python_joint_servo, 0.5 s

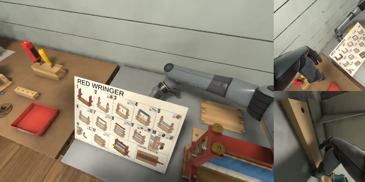R joints 58 45 -72 78 137 -67 -149, 514 -31 17, 19 66 -73, -92 38 10, 45, tips 15 4 123, 27 87 125, 6 44 75, -13 40 67. L joints 87 137 -55 129 139 -72 -14, 375 351 448, 1 0 -100, -82 57 -1, 37, tips 17 -20 124, 26 -74 125, 6 -74 125, -13 -40 67. Torso joints 621. Base. Head 0 50. Camera 126 0 611, 64 0 -77, 0 -100 0
right.servo_j([1.012, 0.784, -1.262, 1.367, 2.388, -1.170, -2.594])
right.gripper.move(0.045)
right.move_thumb(0.015, 0.004, 0.123)
right.move_index(0.027, 0.087, 0.125)
right.move_middle(0.006, 0.044, 0.075)
right.move_ring(-0.013, 0.040, 0.067)
left.servo_j([1.526, 2.393, -0.962, 2.253, 2.434, -1.255, -0.246])
left.gripper.move(0.037)
left.move_thumb(0.017, -0.020, 0.124)
left.move_index(0.026, -0.074, 0.125)
left.move_middle(0.006, -0.074, 0.125)
left.move_ring(-0.013, -0.040, 0.067)
torso.move(0.621)
base.move(0.000, 0.000, 0.000)
head.move(-0.002, 0.881)

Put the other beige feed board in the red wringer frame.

right.servo_j([1.010, 0.776, -1.263, 1.355, 2.388, -1.174, -2.595])
right.gripper.move(0.020)
right.move_thumb(0.017, 0.021, 0.123)
right.move_index(0.026, 0.071, 0.124)
right.move_middle(0.006, 0.044, 0.074)
right.move_ring(-0.013, 0.040, 0.066)
left.servo_j([1.525, 2.388, -0.962, 2.251, 2.431, -1.255, -0.244])
left.move_middle(0.006, -0.074, 0.124)
